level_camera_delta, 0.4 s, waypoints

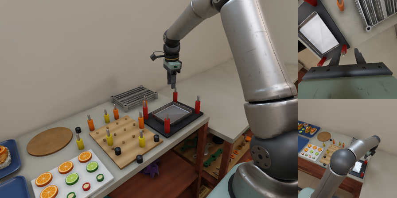R 93 354 809, 0 100 1, -24 -1 97, 44. Base. Camera 471, -3 47 88, 100 5 0

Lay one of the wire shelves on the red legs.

R420490540499474499481 B500500500
